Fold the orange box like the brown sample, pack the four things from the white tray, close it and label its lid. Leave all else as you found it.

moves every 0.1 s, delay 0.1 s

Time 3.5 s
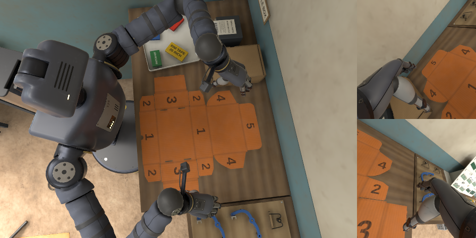C576 R521702226500600500597500475096t515488623i521606624m504606625r487607622l472604602e448688177 L544672320500600500403500525096t515512623i521394624m504394625r487393622l472396602e507657399

hold
Rm500498500
Ri498500500m500481499r500489501l500498501
Ri496500500m500456485r500458494l502476507
Ri495500500m502444462r502436467l506446496
Rm502458456r503448447l507438468
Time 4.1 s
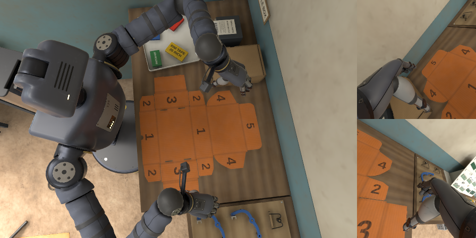C576 R521702226500600500597500475086t515488623i518605624m504573618r487578620l473590608e448688177 L544672320500600500403500525096t515512623i521394624m504394625r487393622l472396602e507657399

Ri498500500m502482468r502476456l504462454
Rm501496486l502488462
Rm500499494l500500484
Rm500500496r500501495l501500494
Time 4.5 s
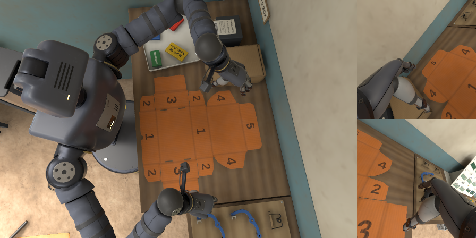C576 R521702226500600500597500475072t515488623i516605624m506544578r490540571l478539563e448688177 L544672320500600500403500525096t515512623i521394624m504394625r487393622l472396602e507657399

Rm500500497r500500498l500500498
Rr500500498 Li501500500r500511501l500502501
Rr500500498 Li502500500m501500500r500542494l502524507
Rr500500498 Li502500500m502500500r502564467l506554496
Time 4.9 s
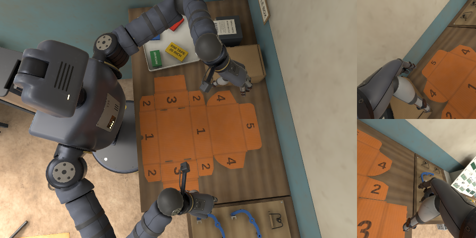C576 R521702226500600500597500475072t515488623i516605624m506544575r490540568l478539560e448688177 L544672320500600500403500525096t515512623i522395624m504394625r487400622l472397603e507657399

Lr503552448l507562468
Lr502523455l504538454
Lr501503476l502512463
Ll500499483
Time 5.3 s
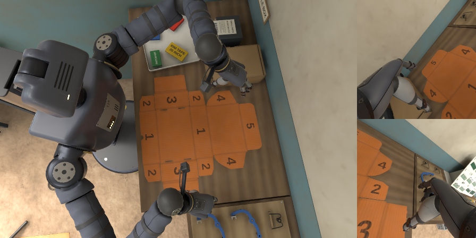C576 R521702226500600500597500475072t515488623i516605624m506544575r490540566l478539560e448688177 L544672320500600500403500525096t515512623i523394624m506394625r490460572l478462570e507657399

Lr500500497
R500498500 L500498500r500500498
R500494500e500494500 L500494500e500494500
R500488500e500487500 L500488500e500487500
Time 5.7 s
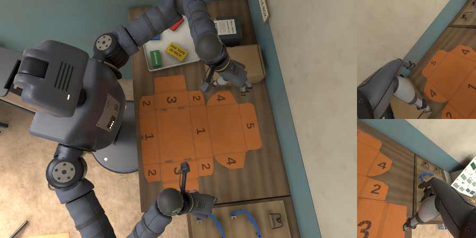C576 R521701226500600500597500475072t515488623i516605624m506544575r490540566l478539560e448688177 L544671320500600500403500525096t515512623i523394624m506394625r490460567l478461560e507657399

R499482500e500482500 L499482500e500482500
R499477500e501479500 L499477500e500479499
R500475500e502478501 L500475500e500478499
R500478500e501479501 L500477500e500479499
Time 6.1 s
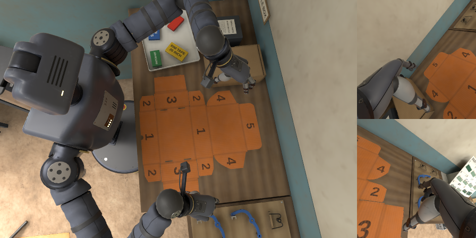C576 R521692226500600500597500475072t515488623i516605624m506544575r490540566l478539560e448681177 L544663320500600500403500525096t515512623i523394624m506394625r490460567l478461560e507650399

R500480500e500480500 L500480500e500480500
R500480500e500480500 L500480500e500481500
R500480500e500481500 L500480500e500481500
R500482500e500482500 L499482500e500481500
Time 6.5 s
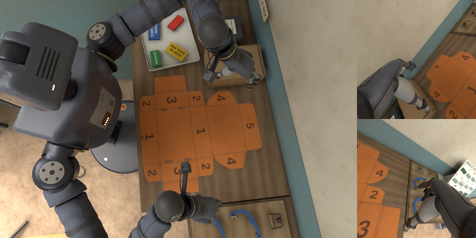C576 R521683226500600500597500475072t515488623i516605624m506544575r490540566l478539560e448672177 L544654320500600500403500525096t515512623i523394624m506394625r490460567l478461560e507641398

R500483500e499482500 L500482500e500482501
R500481500e500480500 L500481500e500480501
R500479500e500479500 L500479500e500479500
R499479500e500479500 L499479500e500480500
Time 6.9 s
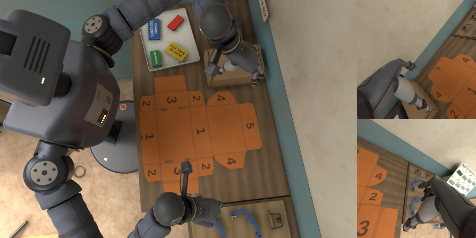C576 R521675226500600500597500475072t515488623i516605624m506544575r490540566l478539560e448664177 L544646320500600500403500525096t515512623i523394624m506394625r490460567l478461560e507633398

R499480500e500480500 L500480500e500481500
R500481500e500481500 L500481500e500481500
R500481500e500481500 L500481500e500481500
R500482501e500481500 L500482500e500481501
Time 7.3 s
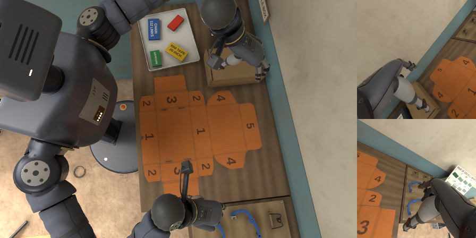C576 R521667226500600500597500475072t515488623i516605624m506544575r490540566l478539560e448655177 L544637320500600500403500525096t515512623i523394624m506394625r490460567l478461560e507625398

R500481500e500480500 L500481500e500480501
R500482500e499481500 L500482501e500481501
R500487500e498484499 L499487501e500484502
R500493500 L500493500e500491501
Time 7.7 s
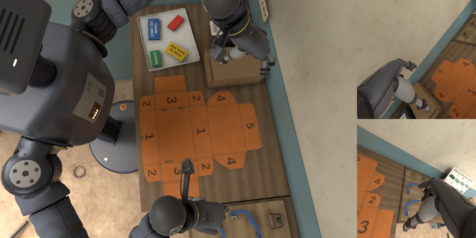C576 R521659226500600500597500476072t515488623i516605624m506544575r490540566l478539560e448647177 L544629320500600500403500525096t515512623i523394624m506394625r490460567l478461560e507616398

L500498500
hold
R500499500
hold
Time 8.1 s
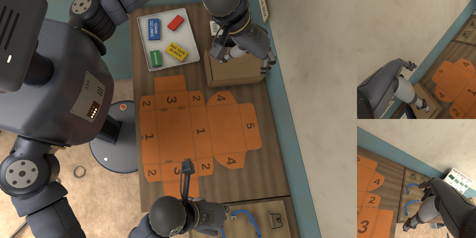C576 R521658226500600500597500475072t515488623i516605624m506544575r490540566l478539560e448644177 L544629320500600500403500525096t515512623i523394624m506394625r490460567l478461560e507614399

hold
B497500496
B489500487
B479501473
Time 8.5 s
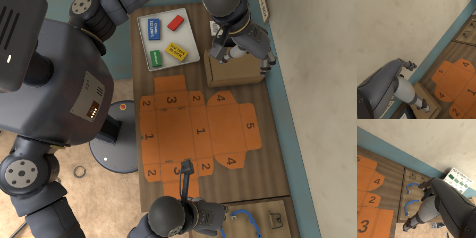C576 R520658226500600500597500475072t515488623i516605624m506544575r490540566l478539560e447644177 L544629319500600500403500525096t515512623i523394624m506394625r490460567l478461560e507614399

R496498499 L496498499 B468501460
B459502449
R495498499 L496498499 B451503439
L498499500 B445504431
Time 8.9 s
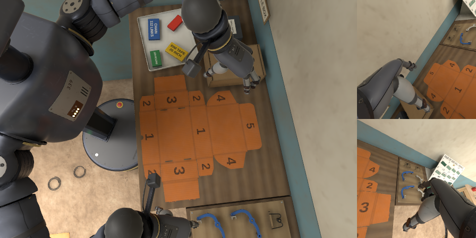C576 R494658216500600500593500463072t515488623i516605624m506544575r490540566l478539560e421644177 L530629306500600500407500537096t515512623i523394624m506394625r490460567l478461560e504614391

L499499500 B440504428
B438504426
B437504424
B439504425
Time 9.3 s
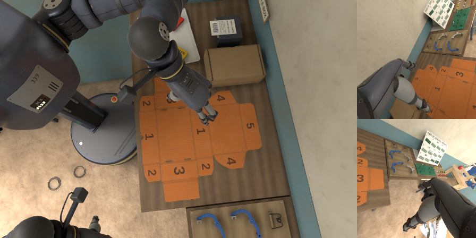C576 R447658208500600500582500443072t515488623i516605624m506544575r490540566l478539560e369644186 L502629288500600500418500557096t515512623i523394624m506394625r490460567l478461560e497614376

B443504429
B449504436
B455503446
B464502458
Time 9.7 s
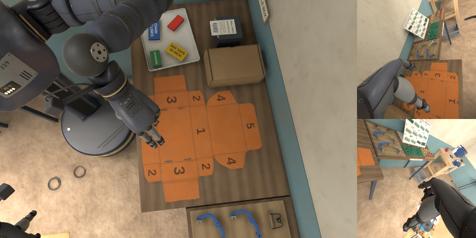C576 R403658210500600500569500427072t515488623i516605624m506544575r490540566l478539560e320644205 L473628276500600500431500573096t515512623i523394624m506394625r490460567l478461560e486614363

L503501501 B474501469
B484501481
R504501498 B495501492
R504501499 L503502499 B506501495
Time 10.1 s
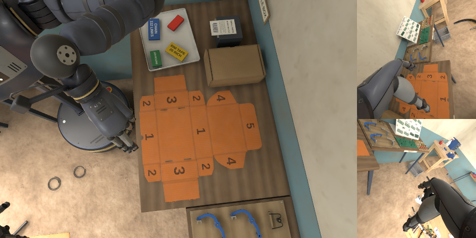C576 R385658214500600500563500422072t515488623i516605624m506544575r490540566l478539560e299644218 L461628275500600500437500578096t515512623i523394624m506394625r490460567l478461560e480614359

B517501491
B526500483
B535500476
B544499472
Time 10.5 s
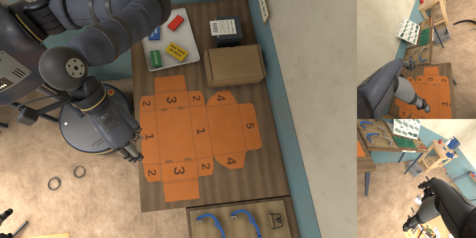C576 R389658207500600500561500421072t515488623i516605624m506544575r490540566l478539560e301644214 L465629267500600500439500579096t515512623i523394624m506394625r490460567l478461560e484614353

R499501497 L500500497 B552499469
B558498466
B563498465
B566498463
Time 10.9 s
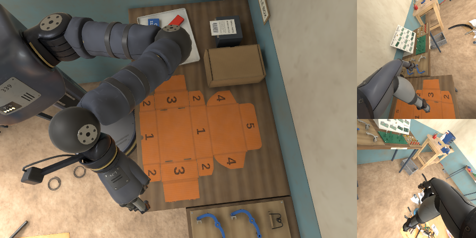C576 R390658185500600500554500416072t515488623i516605624m506544575r490540566l478539560e303644201 L471629238500600500446500584096t515512623i523394624m506394625r490460567l478461560e496614325

L499500499 B569497462
B570497461
B570497463
B567497465
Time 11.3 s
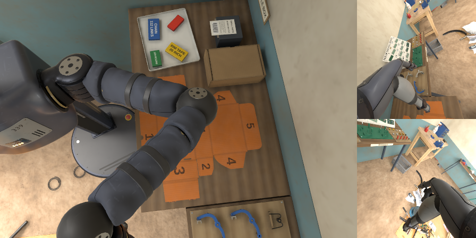C576 R389658157500600500545500411072t515488623i516605624m506544575r490540566l478539560e305644183 L476629201500600500455500589096t515512623i523394624m506394625r490460567l478461560e510614285

B563497467
B558498471
B552498475
B545498477
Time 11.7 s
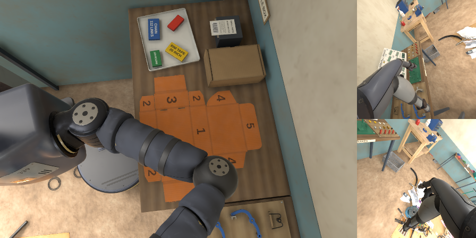C576 R386658132500600500536500407072t515488623i516605624m506544575r490540566l478539560e305644166 L477629167500600500464500593096t515512623i523394624m506394625r490460567l478461560e519614247

B537499482
R500499502 B528499488
B518499492
hold
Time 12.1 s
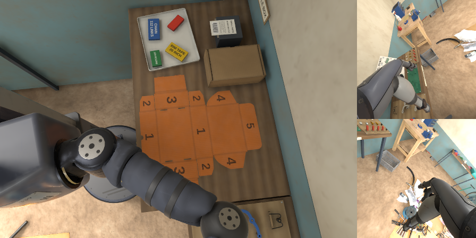C576 R384659118500600500531500405072t515488623i516605624m506544575r490540566l478539560e304644155 L476629148500600501469499595096t515512623i523394624m506394625r490460567l478461560e523614224

L500498504 B500499504
B498499510
B497499518
B496499526
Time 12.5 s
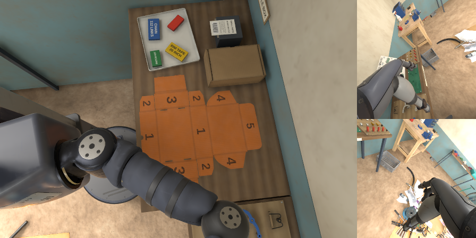C576 R386658119500600500532500405072t515488623i516605624m506544575r490540566l478539560e305644153 L478628151500600500468500595096t515512623i523394624m506394625r490460567l478461560e524614223

R502501499 B495499533
L501500501 B494499539
B493499546
R500499501 B492499553
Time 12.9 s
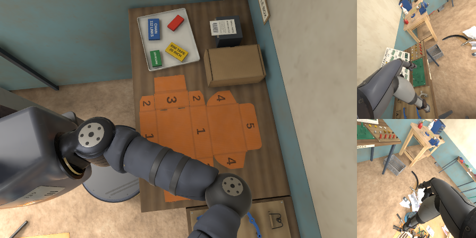C576 R401658121500600500542500409072t515488623i516605624m506544575r490540566l478539560e315644147 L488629162500600500458500591096t515512623i523394624m506394625r490460567l478461560e526614238

B491499558
R501500500 L501500501 B491499564
B490498568
B489498573
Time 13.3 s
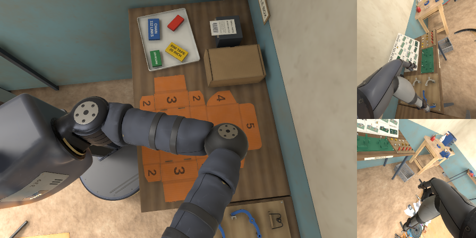C576 R424658128500600500558500418072t515488623i516605624m506544575r490540566l478539560e334644139 L503629185500600500442500582096t515512623i523394624m506394625r490460567l478461560e526614264

B489498576
R500499501 B489498578
B488498581
B487498583
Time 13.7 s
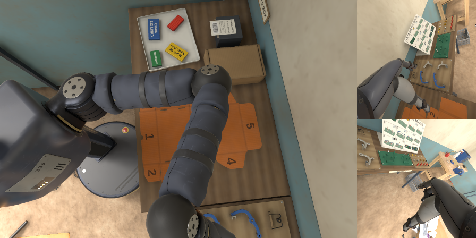C576 R452658144500600500575500434072t515488623i516605624m506544575r490540566l478539560e361644133 L515629217500600500425500566096t515512623i523394624m506394625r490460567l478461560e519614299

B488498583
B488498583
B488498583
B488498582
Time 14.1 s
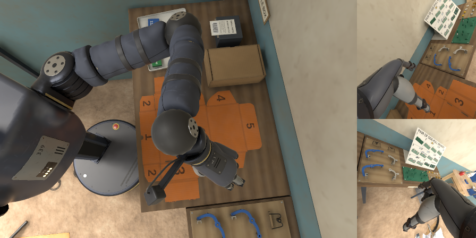C576 R476658167500600500589500455072t515488623i516605624m506544575r490540566l478539560e391644134 L519629254500600500411500545096t515512623i523394624m506394625r490460567l478461560e503614335

B489498580
B489498578
B490498575
R499500500 B490498570
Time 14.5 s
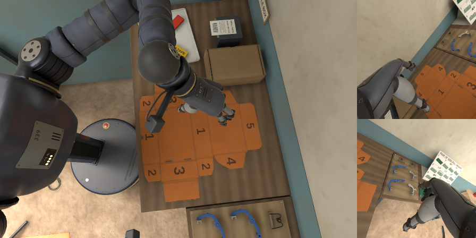C576 R494658194500600500597500478072t515488623i516605624m506544575r490540566l478539560e419644142 L514629289500600500403500522096t515512623i523394624m506394625r490460567l478461560e479614364

B491498565
B492498560
B493498555
R500500499 B494498550
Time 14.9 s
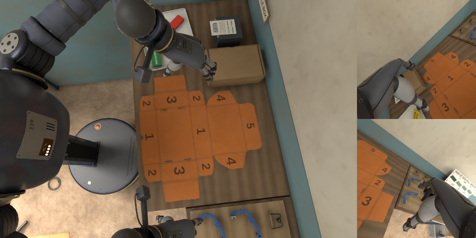C576 R502658218500600500600500496072t515488623i516605624m506544575r490540566l478539560e439644154 L505629315500600500400500504096t515512623i523394624m506394625r490460567l478461560e455614383

R500500499 L500500499 B494498543
B495498536
B497498529
R500500498 B498498521
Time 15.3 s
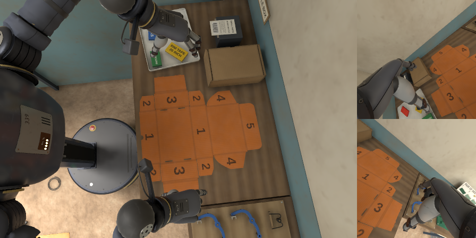C576 R505658234500600500600500508072t515488623i516605624m506544575r490540566l478539560e451644163 L496629331500600500400500492096t515512623i523394624m506394625r490460567l478461560e437614392

B499498515
R500500499 L501500498
hold
hold
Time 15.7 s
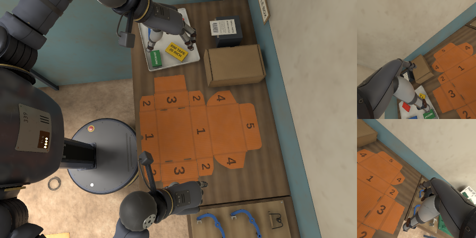C576 R505658238500600500599500511072t515488623i516605624m506544575r490540566l478539560e455644166 L494629334500600500401500489096t515512623i523394624m506394625r490460567l478461560e432614394

hold
L500500501
hold
hold
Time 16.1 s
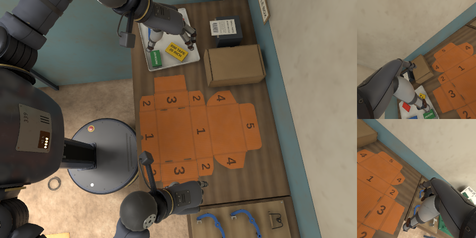C576 R506658238500600500599500512072t515488623i516605624m506544575r490540566l478539560e455644166 L494629334500600500401500488096t515512623i523394624m506394625r490460567l478461560e432614394

hold
hold
R494507508500500499500t500508501i500492501 L500511494500506500500t500492501i501511501m500508500 B500500500
R487516517t500512501i500489501 L500522489500513500500t500488501i501515501m500512500
R480524526500500498500t500512501i500488501 L501529486500517500500t500488501i500514500m500512500
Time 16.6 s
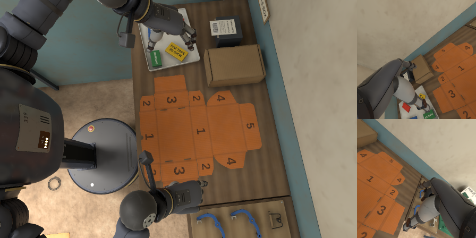C576 R505659239501600500599499512069t515489623i516603624m506544575r490540566l478539560e456645167 L494630333500600500400500491096t515511623i523397625m506395625r490460567l478461560e432615395

R476529532500500497500t500511498i499487492 L501531484500519500500t500488500i500511500m500512500
R473532535501500497500t500511491i500486486 L501532483500519500500t500487500i500512500m500512500
R472533536501500497500t501513483i501488483 L501532483500519500500t500487500i500513500m500512500
R471534536500500497500t500510485i500497493 L501532484499519500500t500488500i500512500m500512500
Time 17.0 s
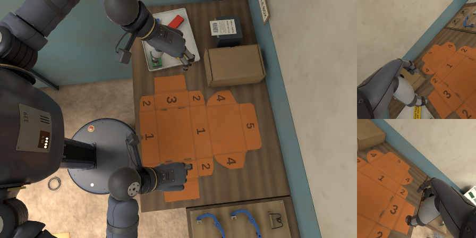C576 R495671252504600500599496512042t515506622i515583618m506544575r490540566l478539560e459652173 L495643327500600500402500518066t515494624i524415625m506412625r490460567l478461560e432623396

R472534536500500497500t500504492i501497496 L501532484499520500500t500489500i500510500m500512500
R472534536501500497500t499501500i500499500e508522533 L500532484500520500500t500490500i500505500m500511500e501515500
R472533536501500497500t500507500i501491496m500500498r500501498l501501498 L500532483500519500500t500497500i500504500m500505500
R472533535500500497500t500502500i500499500m500500499r500501500l501500500 L501532483499519499500t500497500m500503500
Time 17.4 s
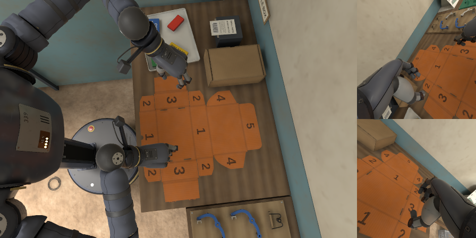C576 R484685267509600501599491511031t516515609i516578609m506544575r490540566l478539560e462662186 L495657320499600500411499546038t515480624i524429625m506427625r490460567l478461560e432631396

R473534534500500498500t501509496i501493497m500500498r500501498l501501499 L501532483499519500500l501500499
R474535532500500498500t500498498i499503500m500500501r500500501l500500501 L501532483500519500500t501491498i499505499m500505498r500500498l501500498
R476536528i500502500 L501532483500519500500t500498500i500501500m500502500r500500499l501500500
R478537523500500499500t500496500e492520524 L501532483500519500500i500499500m501500500
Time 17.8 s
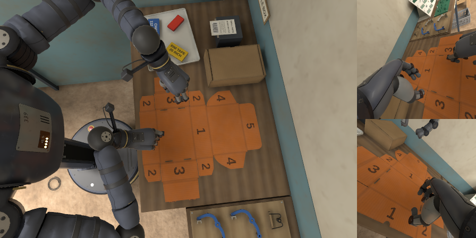C576 R472700282513599501599487511021t516522607i517572607m506544573r490541565l479539559e462673202 L495671312500600500427500569030t515476624i524431625m506430625r490460566l479461559e434638394

R481537519e491518518 L501532483500519500500r500500501l500500501
R484533515e490516514 L501533483500519499500
R487526512e491513510 L501534483500519499500m500499500
R493515506e495507505 L501538484500518500500
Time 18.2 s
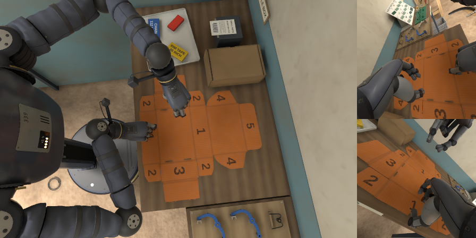C576 R464715290514599501598486511027t516518607i516576608m506544574r490540566l479539559e458681211 L496685305500600500449499586030t515476624i524431625m507431625r490460566l479461560e438645389

R497505502 L500543487500516500500
L500546491499510500500
L500545496500505500500e499519493
L500540499e498515495
